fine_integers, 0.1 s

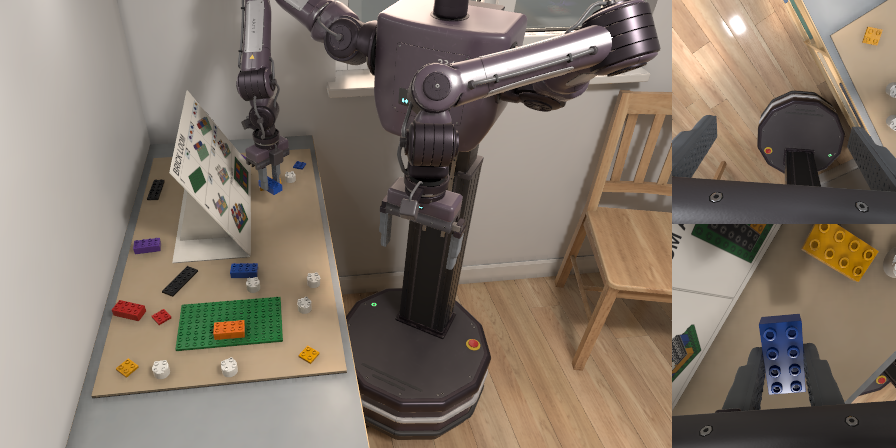R 201 -397 891, 0 0 -100, -97 25 0, 31. L 509 142 1113, 0 0 -100, 0 -100 0, 110. Base. Camera 1197 366 1730, -68 -38 -62, -49 87 0
20079,-39692,89099,19188,-24814,-26,3053,50878,14186,111348,-31399,0,40,11000,0,0,0

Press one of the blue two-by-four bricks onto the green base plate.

24479,-37145,89080,20817,-23575,4,0,50873,14191,111348,-31414,-1,44,11000,-4,8,-4
